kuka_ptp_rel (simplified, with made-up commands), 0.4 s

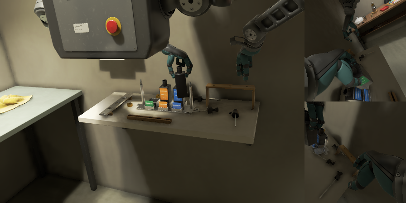R joints 23 101 -56 135 46 -29 43, 376 -341 203, -1 -1 -100, 94 34 -1, 52, tips 15 13 124, 24 80 125, 7 80 126, -10 40 66. L joints 52 29 -78 119 50 -58 14, 358 -80 203, -1 -6 -100, -31 95 -6, 40, tips 15 -19 124, 24 -74 125, 6 -74 125, -10 -43 56. Torso joints 624. Base. Camera -694 -448 545, 83 41 -38, 40 -91 -10

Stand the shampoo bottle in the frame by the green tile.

R: GRIP(51.1)
L: PTP_REL {A1 -2.73, A2 6.54, A3 5.02, A4 7.90, A5 -8.65, A6 -5.58, A7 16.12}
L: GRIP(25.4)
